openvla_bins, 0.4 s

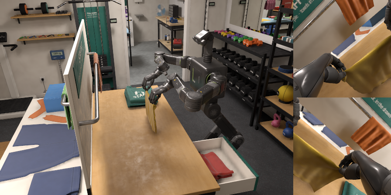R 7 -66 1889, -18 91 38, -94 -4 -34, 0, tips 15 48 123, 21 62 125, 4 60 125, -12 55 120, -27 59 109. L 54 31 1681, -18 89 41, 98 11 19, 1, tips 15 -43 123, 22 -59 126, 4 -59 125, -12 -50 119, -28 -56 109. Base. Camera 1837, -3 -90 -44

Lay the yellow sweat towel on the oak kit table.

99 152 132 130 134 124 0 128 128 128 128 128 128 128 128 128 128 128 128 128 128 128 98 152 132 128 127 122 1 128 128 128 128 128 128 128 128 128 128 128 128 128 128 128 128 128 128
